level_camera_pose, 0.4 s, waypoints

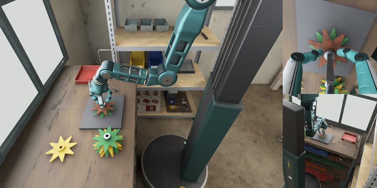R -215 631 622, 0 100 0, 95 0 -32, 41, tips 0 -28 153, 25 14 152, -25 15 152. Base. Camera 1518, 0 67 74, 100 0 0
R446658405500600500595500468041t500500500i500500500m500500500 B500500500

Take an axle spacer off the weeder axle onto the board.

R446660405500600500595500468029t500508500i494497500m506497500
